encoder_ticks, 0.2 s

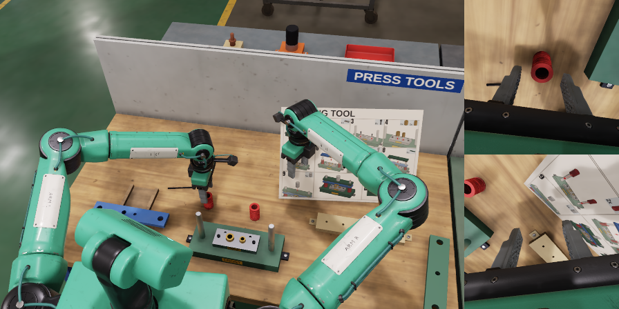R joints 111 44 -110 88 -75 86 -15, 650 -291 160, 0 0 -100, 83 -56 0, 56. L joints 104 12 -111 86 -74 74 -26, 606 -11 70, -1 0 -100, -100 8 1, 55. Torso joints 592. Base. Camera -319 -281 1231, 68 13 -72, 13 -99 -6
3313,2552,796,3052,1193,3021,1877,56,3230,2185,786,3022,1201,2889,1753,55,592,0,0,2048

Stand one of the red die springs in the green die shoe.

3313,2552,796,3052,1193,3021,1877,56,3218,2185,779,3026,1185,2873,1760,55,592,0,0,2048
